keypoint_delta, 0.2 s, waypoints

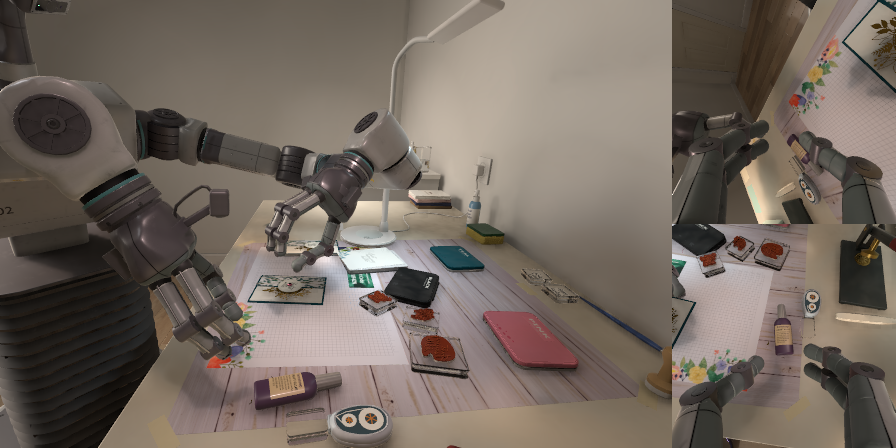R -112 218 304, 52 85 7, 24 -7 -97, 43, tips 0 -30 145, 12 29 146, -12 29 147. L -64 190 437, -57 68 -47, 52 74 43, 32, tips 0 25 145, 12 -24 146, -12 -24 146. Camera 328, 1 31 95, 100 -2 0

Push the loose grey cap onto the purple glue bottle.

R491489499499500495497501504t500500500i500499500m500500500 L500500500502503502498497498t500500501i500501500m500499500
